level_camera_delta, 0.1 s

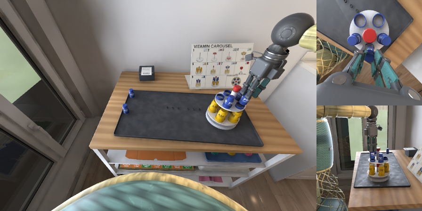R 390 339 414, 0 100 0, 97 0 26, 23. Camera 1371, 0 71 70, 100 0 0

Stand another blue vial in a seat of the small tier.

R498511502501500501491
